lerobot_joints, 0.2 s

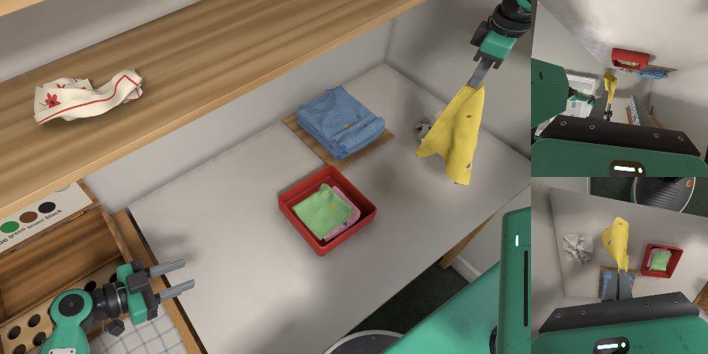R joints 133 71 -97 111 118 -112 24, 434 -390 400, 4 6 -100, -36 93 4, 2. L joints 72 81 -78 105 156 -68 -87, 486 317 209, -4 -94 -35, 100 -4 0, 41. Torso joints 554. Base. Camera 134 279 938, 52 -26 -81, -53 -84 -7
{"right_j1.pos": 133.1, "right_j2.pos": 71.3, "right_j3.pos": -96.5, "right_j4.pos": 111.0, "right_j5.pos": 117.6, "right_j6.pos": -112.2, "right_j7.pos": 24.4, "right_grip.pos": 2, "left_j1.pos": 72.1, "left_j2.pos": 81.4, "left_j3.pos": -78.4, "left_j4.pos": 105.3, "left_j5.pos": 156.1, "left_j6.pos": -68.2, "left_j7.pos": -87.4, "left_grip.pos": 37, "t1.pos": 553.7, "forward.pos": 0.0, "left.pos": 0.0, "turn_left.pos": 0.0}

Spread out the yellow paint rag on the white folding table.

{"right_j1.pos": 133.0, "right_j2.pos": 66.0, "right_j3.pos": -95.5, "right_j4.pos": 110.0, "right_j5.pos": 120.0, "right_j6.pos": -111.9, "right_j7.pos": 32.3, "right_grip.pos": 0, "left_j1.pos": 72.0, "left_j2.pos": 81.4, "left_j3.pos": -78.4, "left_j4.pos": 105.3, "left_j5.pos": 156.1, "left_j6.pos": -68.2, "left_j7.pos": -87.5, "left_grip.pos": 37, "t1.pos": 554.3, "forward.pos": 0.0, "left.pos": 0.0, "turn_left.pos": 0.0}
